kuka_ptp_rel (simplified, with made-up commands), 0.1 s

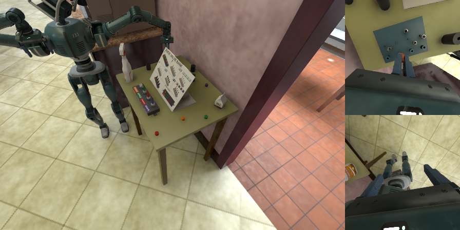R joints 133 43 -85 118 -45 103 -98, 279 -139 360, -1 0 -100, 0 -100 0, 110. L joints 147 55 90 72 52 69 46, 102 733 116, 25 -6 -97, -27 -96 -1, 6. Torso joints 494. Base. Camera 1412 316 907, -59 21 -78, 33 94 1

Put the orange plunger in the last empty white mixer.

L: PTP_REL {A1 -0.23, A2 -4.43, A3 0.31, A4 5.09, A5 0.26, A6 -0.53, A7 -0.45}
L: GRIP(6.4)
